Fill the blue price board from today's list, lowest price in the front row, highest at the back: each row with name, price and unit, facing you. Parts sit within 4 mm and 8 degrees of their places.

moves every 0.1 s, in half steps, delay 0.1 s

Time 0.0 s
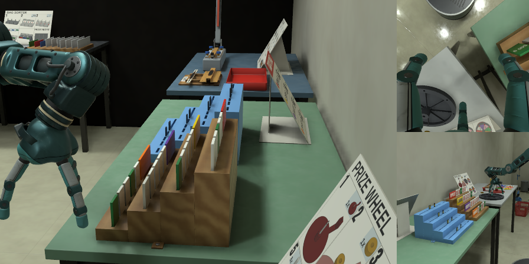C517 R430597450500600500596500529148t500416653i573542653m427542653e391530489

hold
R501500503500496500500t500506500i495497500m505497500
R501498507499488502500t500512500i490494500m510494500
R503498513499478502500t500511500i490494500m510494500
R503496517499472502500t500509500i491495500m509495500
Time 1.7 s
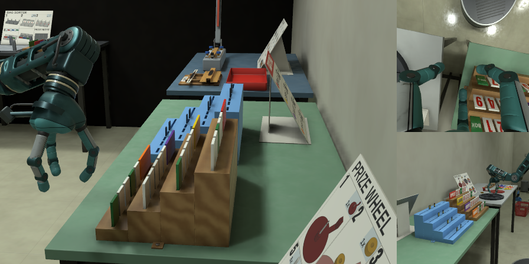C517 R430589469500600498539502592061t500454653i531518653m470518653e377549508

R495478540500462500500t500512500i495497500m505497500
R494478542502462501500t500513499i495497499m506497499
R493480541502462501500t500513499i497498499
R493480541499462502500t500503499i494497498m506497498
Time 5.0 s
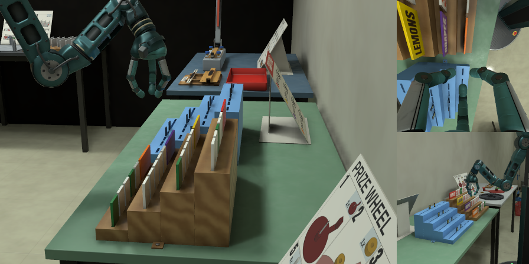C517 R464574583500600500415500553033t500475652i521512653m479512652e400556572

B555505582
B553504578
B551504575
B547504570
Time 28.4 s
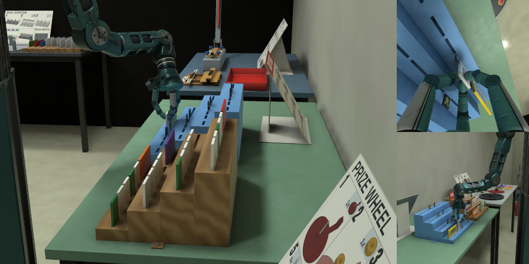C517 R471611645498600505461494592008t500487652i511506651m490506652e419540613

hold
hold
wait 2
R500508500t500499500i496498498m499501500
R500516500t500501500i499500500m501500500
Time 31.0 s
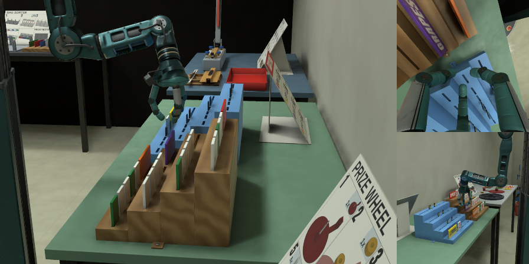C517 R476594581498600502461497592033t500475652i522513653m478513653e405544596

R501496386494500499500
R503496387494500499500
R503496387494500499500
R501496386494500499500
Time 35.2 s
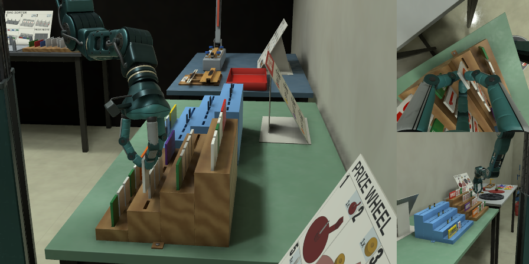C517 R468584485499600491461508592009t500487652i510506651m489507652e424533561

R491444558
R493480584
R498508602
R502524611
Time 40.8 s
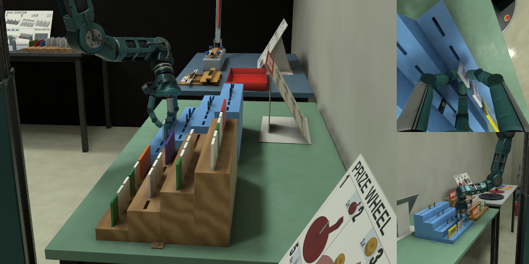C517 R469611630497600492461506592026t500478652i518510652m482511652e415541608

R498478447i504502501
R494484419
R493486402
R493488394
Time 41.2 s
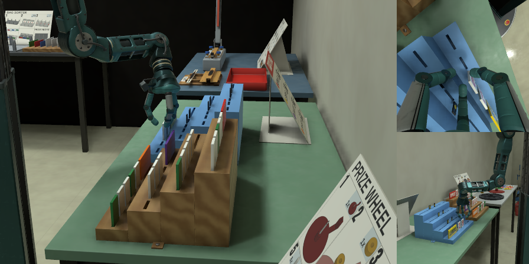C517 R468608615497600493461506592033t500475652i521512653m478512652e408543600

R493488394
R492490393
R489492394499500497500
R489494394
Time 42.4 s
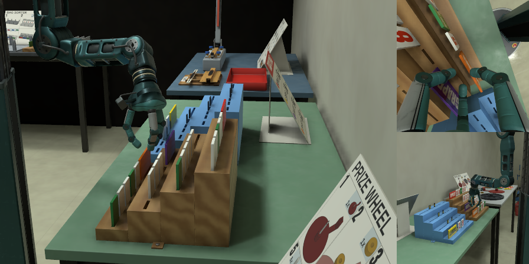C517 R462603548499600495462504592033t500475652i522512653m478512652e397544598

R488496391501500498500
R485502392
R482508394
R478516406
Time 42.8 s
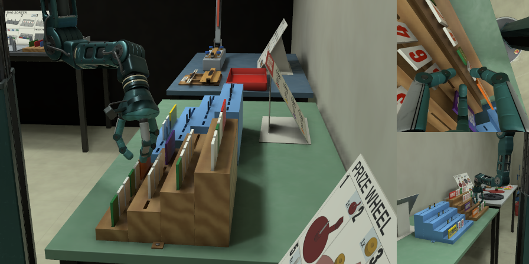C517 R458604526499600497462503592033t500475652i522512653m478512652e405543591

R476524418
R480534438
R485538459
R492534480
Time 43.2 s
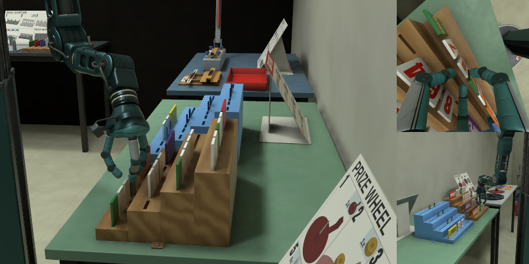C517 R454610513499600496462503592033t500475652i522512653m478512652e409542584

R498528495
hold
hold
R500500500
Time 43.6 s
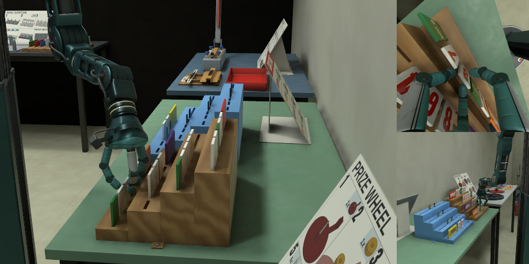C517 R454613512499600496462504592033t500475652i522512653m478512652e410542583

hold
Rt500507501i495497501m505497501
Ri493496499
Rt500508500i492496498
Rt500506500i491495497m506497500
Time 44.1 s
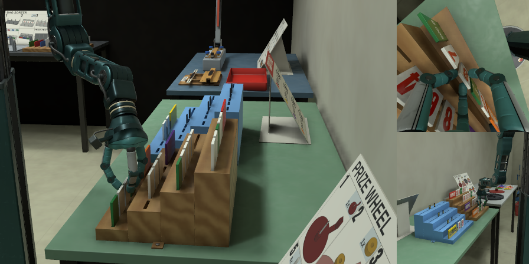C517 R454614512499600496462504592023t500481653i517510653m482510653e410542583

Rt500504499i492495497m505497499
Ri492496497
Ri492496497
Rt500502499i492495496m503498499
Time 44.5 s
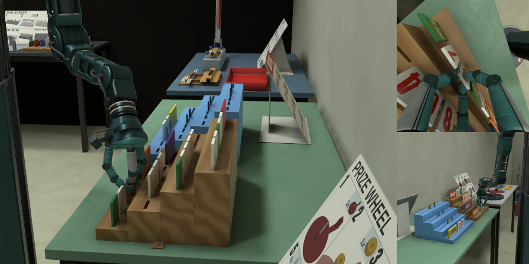C517 R454614512499600496462504592012t500485653i510506650m486508653e410542583

Rt500504499m505497499
Rt500505499m507496498
Rt500505498m508496497
Rt500506498m508495496
hold
R499498502
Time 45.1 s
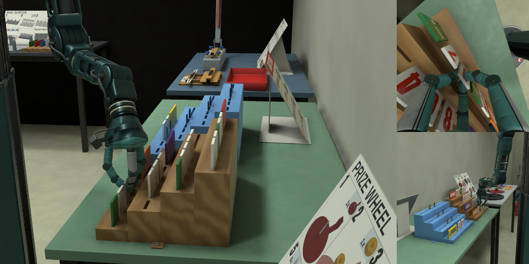C517 R454614512500600496462504592009t500487653i510506651m489507653e410542583

R500486500
R500468500
R500444500
R499426502
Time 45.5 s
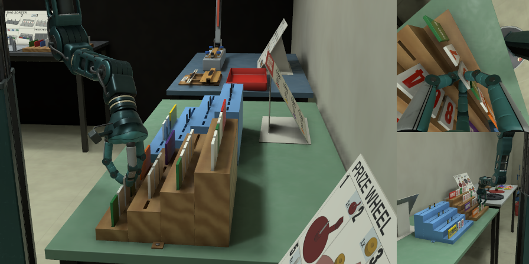C517 R454607512500600496462504592008t500487653i510506651m489506653e409542584

R500410504497500501500
R502400510
R503398524497500501500
R506408541497500501500
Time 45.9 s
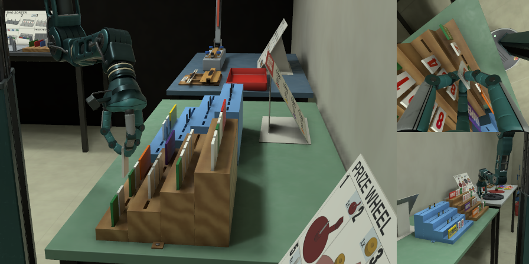C517 R454590513500600494462506592008t500487653i510506651m489506652e408543585

R508440569496502503500
R511474593496502503500
R514502606496500503500
R515516608497500501500
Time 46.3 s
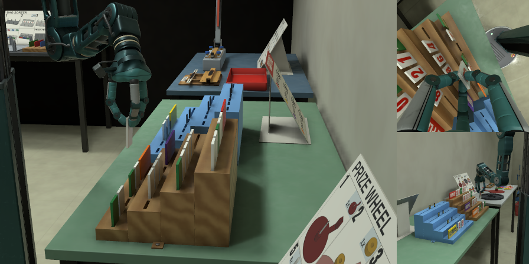C517 R456580531498599490462509592008t500487653i510506651m489506652e402544594

R513524607
R514524606
R514524606502500501500
R515524604
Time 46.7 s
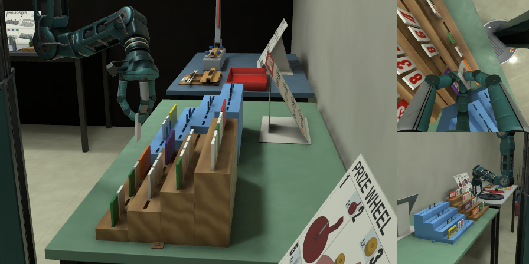C517 R459584553498599489462510592008t500487653i510506651m489506652e393543598

R512526605
R514526606504500500500
R515528604506500501500
R515532604508500502500
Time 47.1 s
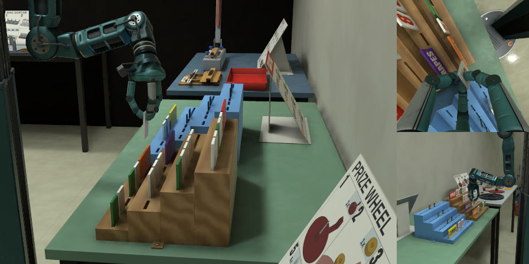C517 R462590575498599490462509592008t500487653i510506651m489506652e391543595

R515534604508500502500
R515534604509500500500
R516536602
R516536602506500501500
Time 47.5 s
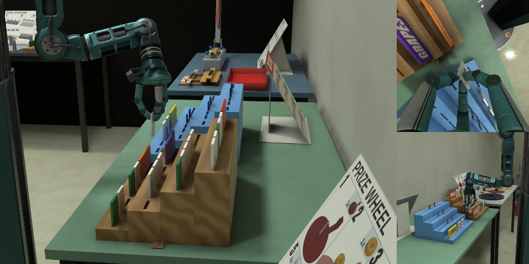C517 R464596594498600493462506592008t500487653i510506651m489506652e395543594

R515536595506500501500
R513534585
R511532571
R508528555
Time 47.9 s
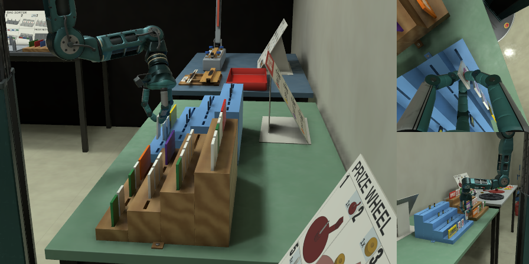C517 R467604614498600495462504593008t500487653i510506651m489506652e405543599

R505526534
R502524514
hold
R500504500
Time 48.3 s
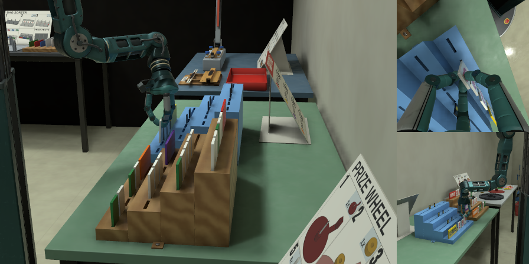C517 R468609618498600496462503593008t500487653i510506651m489506652e408543601

R500500500
hold
hold
R498500499499500493500
R498502499497500487500
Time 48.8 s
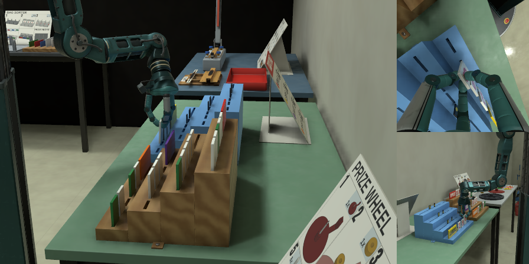C517 R468609618499600496462504593008t500487653i510506651m489506652e407543600

R498506499496500489500
R500508500
R500510500
R500510500
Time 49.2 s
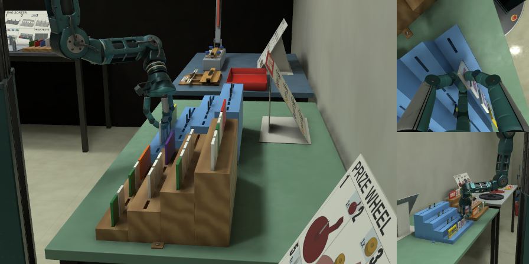C517 R468610618504600494463507592008t500487653i510506651m489506652e406543600

R500508500
hold
R500500500
hold
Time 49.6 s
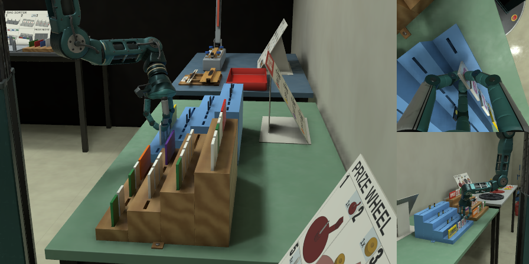C517 R468611618504600494463507592008t500487653i510506651m489506652e406543600

hold
R500506500t500499500i496498498m499500500
R500514500t500500501i499500500m501500500
R500514500t500499500i501500500m499500500
R500508500t500499500i501501500m499501500
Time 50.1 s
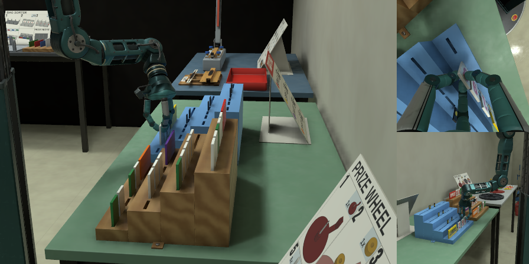C517 R468613618504600494463507592010t500486653i511507651m488507653e406543600

Rt500498499i502501499m498501499
R500498500t500497500i502501500m497502500
R500486500t500491500i509505501m492505500
R502474496t500490500i510506501m491505500
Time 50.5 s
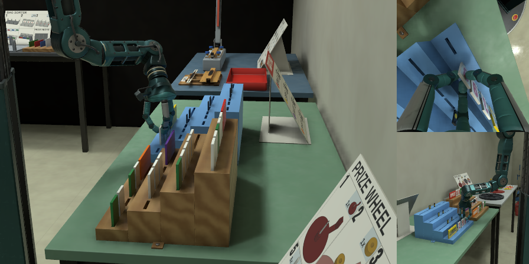C517 R468613618504600494463507592015t500484653i513508651m486508652e406543600

R508462479i507504501
R516456459
R525452437
R533450422
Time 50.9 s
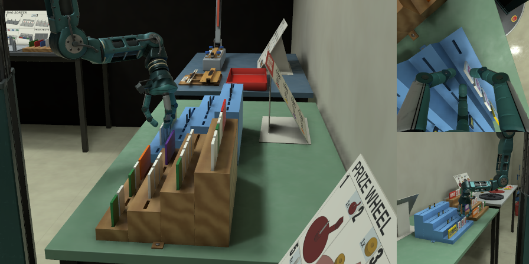C517 R470605613504600494463507593034t500475653i522512652m479512652e404544598

R535450413
R536452411499500502500
R537452409
R537452409500500500500
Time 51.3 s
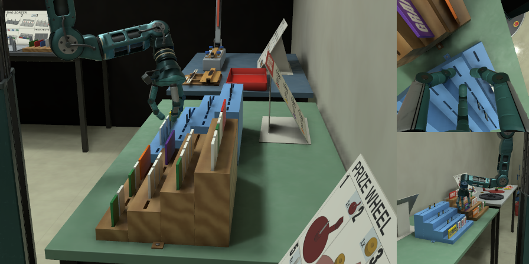C517 R477595595503600495463506593034t500475653i522513652m478513652e406543597

R538454407500500500500
R538456407
R536458406502498501500
R536460406
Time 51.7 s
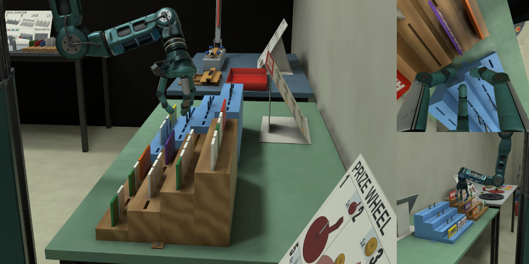C517 R484586578502600496463505593034t500475653i522513652m478513652e411543596

R535460404
R534462403499500502500
R534466403501500503500
R534466403502500501500
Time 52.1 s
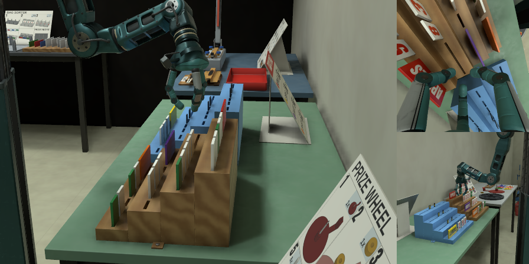C517 R491578558501600497462503592034t500475653i522513652m478513652e422541591

R533466400
R533466400500500500500
R532466402
R534468403500500500500
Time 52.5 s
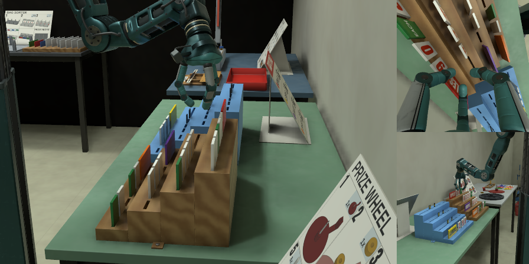C517 R499571535500600499461501592034t500475653i522513652m478513652e437533577

R530478401
R526490401500500500500
R519514409
R512534423
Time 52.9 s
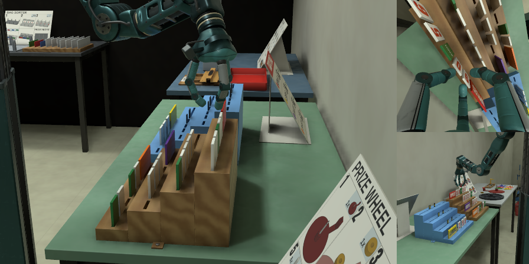C517 R505567514500600500461500592034t500475653i522513652m478513652e445524565

R505548451
R504550475
R501546494
R500532500
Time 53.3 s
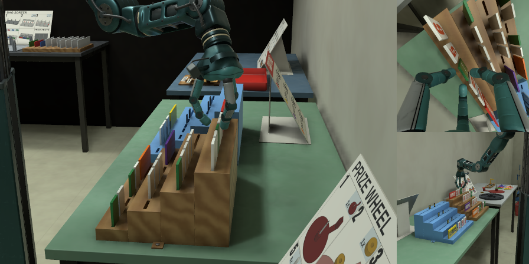C517 R506575505500600500461499592034t500475653i522513652m478513652e447521561

R499516502
R500506500
hold
hold
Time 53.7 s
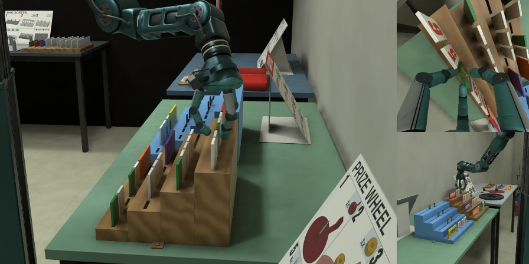C517 R506580505500600500461500592034t500475653i522513652m478513652e446522561

Rt500507501i495497501m505497501
Ri494496500
Rt500508500i493496499
Rt500507499i492495497m506497500
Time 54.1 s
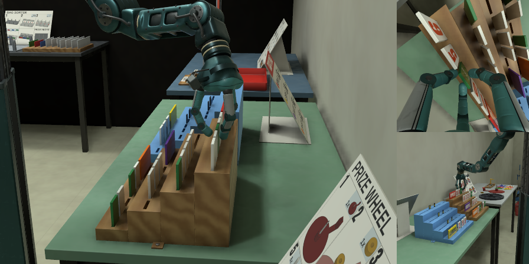C517 R506580505500600500461500592024t500481654i517510653m482511653e446522561

Ri492495497m506497499
Ri492495497
Ri493496497
Rt500501499i492496497m502499499
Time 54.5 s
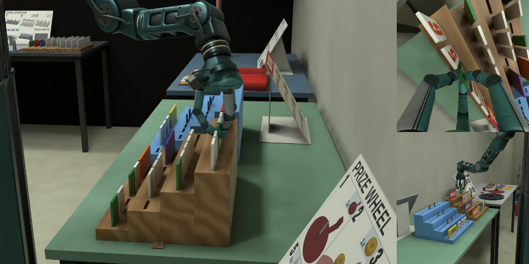C517 R506580505500600500461500592012t500486653i511506651m487508653e446522561

Rm504498499
Rt500502498m505497498
Rt500503498m506497498
Rm506496497
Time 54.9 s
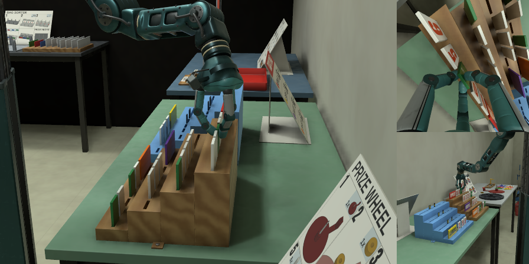C517 R506580505500600500461500592011t500485652i510506651m487507653e446522561

R500498500t500504499m507496497
R500484500
R500466500
R497442501
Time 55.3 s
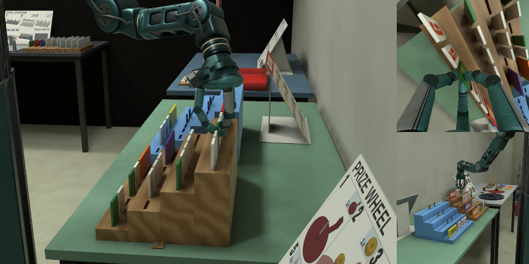C517 R506577505500600500461500592009t500486652i510506651m489507653e446522561

R494422504
R484404505
R474400512499500502500
R461416528497500501500
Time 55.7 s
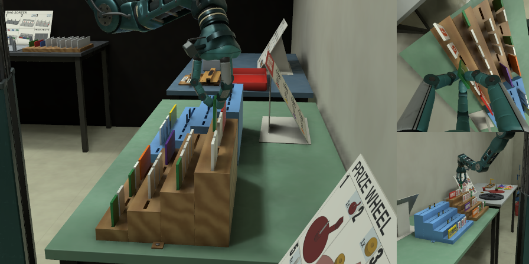C517 R503558506500600499462501592009t500486652i510506651m489506653e446522561

R453448548497500501500
R454492573496500503500
R461530590
R466550599
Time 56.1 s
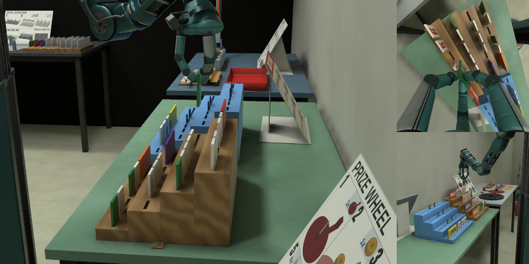C517 R494554519500600496462504592009t500486652i510506651m489506653e439530570

R466552597499500502500
R466552597
R465552596499502502500
R465552596
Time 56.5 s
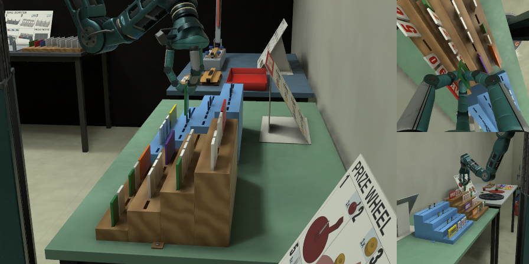C517 R488564537500600495462505592009t500486652i510506651m489506653e430537580

R465552596
R465550596
R465550596503500499500
R466552595504500500500
